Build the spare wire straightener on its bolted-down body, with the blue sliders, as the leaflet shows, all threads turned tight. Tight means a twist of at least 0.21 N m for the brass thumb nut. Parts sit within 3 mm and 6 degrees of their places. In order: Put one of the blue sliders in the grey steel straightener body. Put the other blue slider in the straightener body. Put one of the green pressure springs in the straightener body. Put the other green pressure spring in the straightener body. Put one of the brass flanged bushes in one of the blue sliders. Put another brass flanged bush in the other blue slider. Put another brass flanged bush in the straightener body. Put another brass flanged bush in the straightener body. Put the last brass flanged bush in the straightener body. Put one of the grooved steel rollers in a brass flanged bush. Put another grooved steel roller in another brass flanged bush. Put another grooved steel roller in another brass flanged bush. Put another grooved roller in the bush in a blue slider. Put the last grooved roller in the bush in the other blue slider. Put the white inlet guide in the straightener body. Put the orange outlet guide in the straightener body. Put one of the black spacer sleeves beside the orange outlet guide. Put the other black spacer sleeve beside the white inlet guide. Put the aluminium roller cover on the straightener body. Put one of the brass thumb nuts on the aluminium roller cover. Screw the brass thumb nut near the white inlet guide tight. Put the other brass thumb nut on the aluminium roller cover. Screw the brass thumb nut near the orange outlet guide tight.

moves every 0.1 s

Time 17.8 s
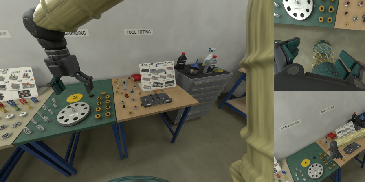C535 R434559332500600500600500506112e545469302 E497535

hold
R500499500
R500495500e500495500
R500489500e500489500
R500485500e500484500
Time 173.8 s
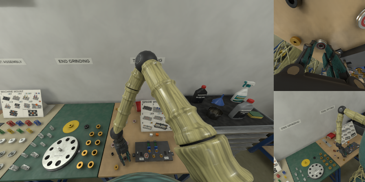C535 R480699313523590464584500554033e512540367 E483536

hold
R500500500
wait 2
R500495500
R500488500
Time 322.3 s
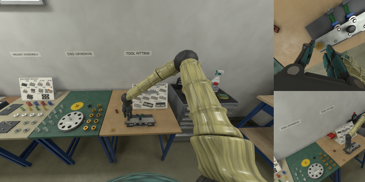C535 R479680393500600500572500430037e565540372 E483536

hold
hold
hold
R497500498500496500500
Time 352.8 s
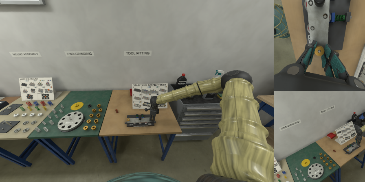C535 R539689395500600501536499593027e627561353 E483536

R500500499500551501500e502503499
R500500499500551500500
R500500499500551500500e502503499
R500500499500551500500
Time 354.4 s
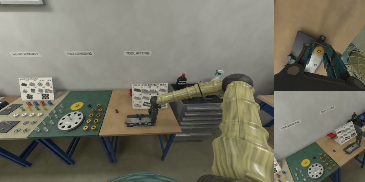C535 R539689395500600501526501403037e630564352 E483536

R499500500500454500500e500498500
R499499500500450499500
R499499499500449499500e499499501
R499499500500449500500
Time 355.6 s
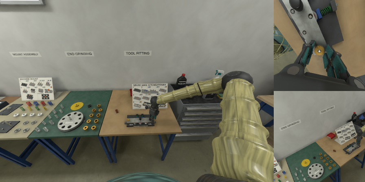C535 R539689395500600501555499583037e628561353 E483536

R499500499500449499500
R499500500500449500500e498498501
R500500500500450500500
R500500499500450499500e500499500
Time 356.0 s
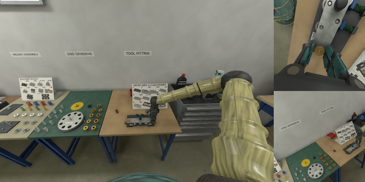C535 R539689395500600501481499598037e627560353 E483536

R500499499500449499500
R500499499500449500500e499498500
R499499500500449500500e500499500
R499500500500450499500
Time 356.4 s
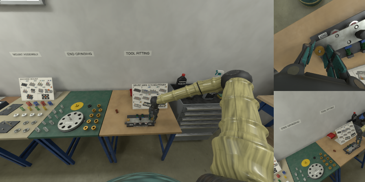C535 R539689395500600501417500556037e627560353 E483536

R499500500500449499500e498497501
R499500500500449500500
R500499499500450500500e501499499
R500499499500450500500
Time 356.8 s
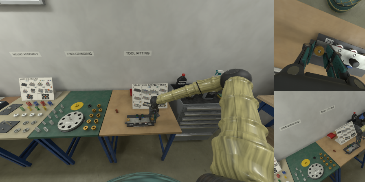C535 R539689395500600501402500482037e626558354 E483536

R500500499500454500500e500500500
R499499500500462500485
R499499500500484500500
R499499500500512500500e500501500
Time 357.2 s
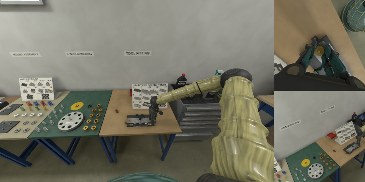C535 R539689395500600501423500436027e625558354 E483536

R499500500500533500500
R499500500500545500500e501502500
R499500500500549500494
R500500500500551500500e502502499
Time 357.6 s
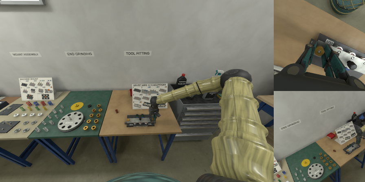C535 R539689395500600500400500492027e625558354 E483536

R500500500500551500500
R500500500501551500500e503504499
R500500500501551500500
R500500500500551501500e502503499
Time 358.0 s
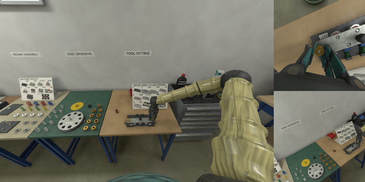C535 R539689395501600501424500565027e626560354 E483536

R500500500500551501500
R500500499501551500500e504503498
R500500499501551500500
R500500499500551501500e502502499
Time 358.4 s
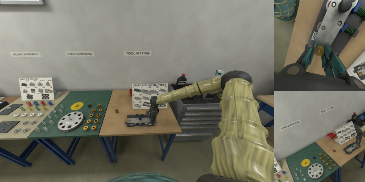C535 R539689395500600501492499600027e627560353 E483536

R500500499500551501500e502503499
R500500499500552500500
R500500499500551500500e502503499
R500500499500551500500
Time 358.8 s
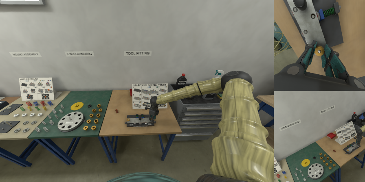C535 R539689395500600501564499576027e628561353 E483536

R500500499500551501500e502503499
R500500499500551501500
R500500499499551501500e502504499
R500500499499546501500
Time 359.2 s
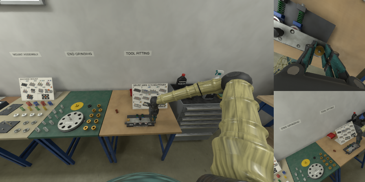C535 R539689395500600501600500509027e628562353 E483536

R500500498500537500500e502503499
R500500498500523500500
R500500499500509500500
hold
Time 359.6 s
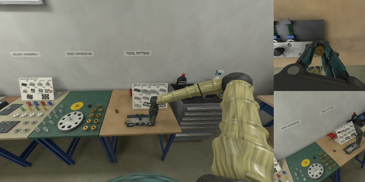C535 R539689395500600501596500472027e628563353 E483536

hold
hold
R499500498e492489504
Re484477507
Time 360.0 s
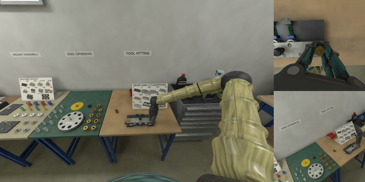C535 R538689395500600501596500472027e627561353 E483536

Re480473508
Re480473507
R499500498499500500500e476473508
Re474473508
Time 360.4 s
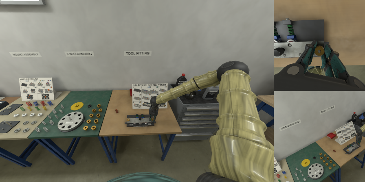C535 R539689395500600501596501471027e618549356 E483536

Re472473508
Re471474507
Re469475507
Re467476507
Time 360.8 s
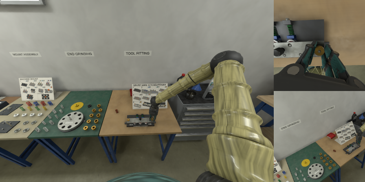C535 R539689395499600501596501471027e607538359 E483536

Re466477506
Re466479505
Re465480505
Re463482505
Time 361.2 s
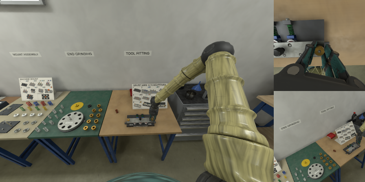C535 R539689395499600501596501471027e593529361 E483536

Re465484504
Re467486503
Re468488502
Re469489501
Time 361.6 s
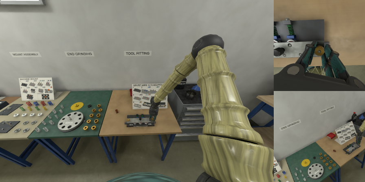C535 R539689395499600501596501471027e580523362 E483536

Re471491501
Re473492501
R498500498500505499490
R498500498500516499500
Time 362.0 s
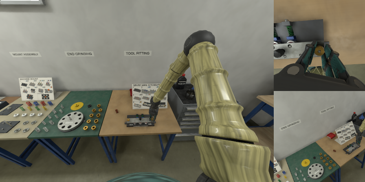C535 R539689395500600501594500465026e569519363 E483536

R498500498500523500500
R499500498499525500500
R499500498499526500500
R498500498500526500500
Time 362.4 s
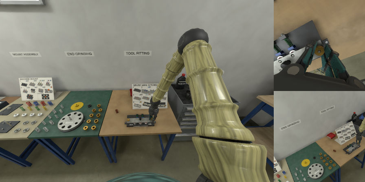C535 R539689395500600501573501432026e561517363 E483536

R498500498500527500500
R498500498500527501500
R498500498500526501500
R499500498499526500500
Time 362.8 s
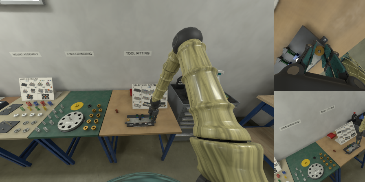C535 R539689395500600502542501409026e555516362 E483536

R498500498499523500500
R500499500501490500500
hold
hold
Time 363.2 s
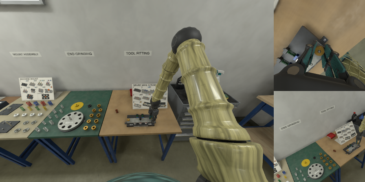C535 R539689395500600502545501411026e554516363 E483536

hold
R499499500500500500500
R499499499500503500500
R499499499500508500500
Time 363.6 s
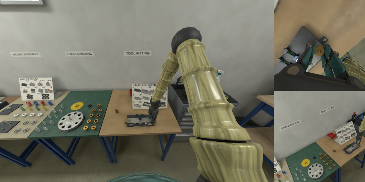C535 R539689395500600502543502410026e553516362 E483536

R500500500500500500500
hold
hold
hold
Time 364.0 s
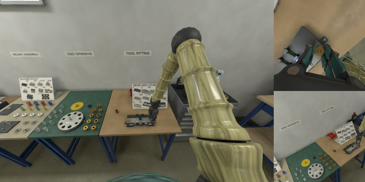C535 R539689395500600502544501410026e553516363 E483536

hold
R500499500500499500511
hold
hold
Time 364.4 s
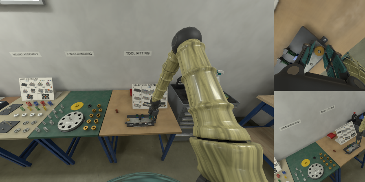C535 R539689395500600502544501410037e554516362 E483536

R499500499
hold
R499497500
R500492500
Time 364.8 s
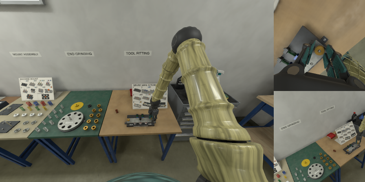C535 R539688395500600502544501410037e554516362 E483536

R500483499
R500474499
R499465499
R499458499e515469478
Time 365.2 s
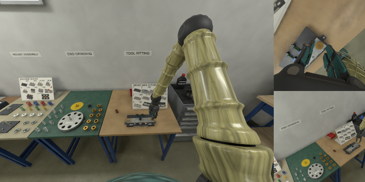C535 R539678395500600502544502410037e556507357 E483536

R500459500e516471478
R500466500500500500540e513477480
R499474500500500500540e510483484
R499480500499500500540
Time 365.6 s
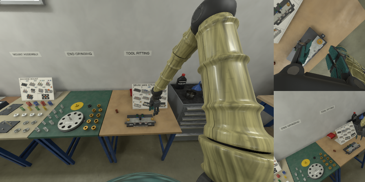C535 R539661395500600502544502410068e562496348 E483536

R499486500499500500540
R500492500500500500535
R500496500
hold
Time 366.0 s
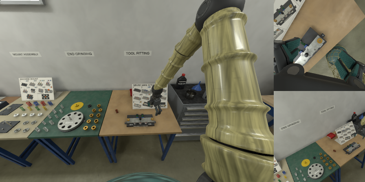C535 R539658395500600502544502410112e564493345 E483536

hold
hold
hold
hold
